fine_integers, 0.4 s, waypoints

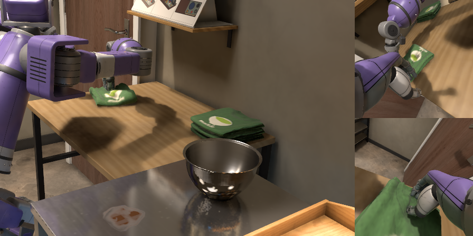R 601 115 18, -2 -3 -100, 57 82 -3, 28, tips 15 25 124, 21 68 126, 4 68 125, -12 69 122. L 437 201 127, 0 0 -100, -57 82 0, 31, tips 15 -24 125, 21 -70 125, 4 -70 125, -12 -70 121. Base. Camera -787 -1171 628, 78 51 -36, 57 -82 5
60068,11521,1754,-9427,-29881,499,2784,1471,2535,12422,2103,6806,12569,427,6834,12513,-1249,6874,12174,43696,20097,12744,-9377,29960,24,3080,1507,-2398,12450,2101,-6980,12520,393,-6977,12487,-1247,-6996,12120,0,0,0

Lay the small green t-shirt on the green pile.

59831,11151,1663,-9422,-29879,499,1653,1471,3035,12422,2103,6206,12569,429,6207,12516,-1248,6246,12175,43715,20110,12727,-9380,29963,25,3094,1502,-2398,12440,2119,-7018,12541,392,-6922,12515,-1254,-6945,12117,-5,-11,4
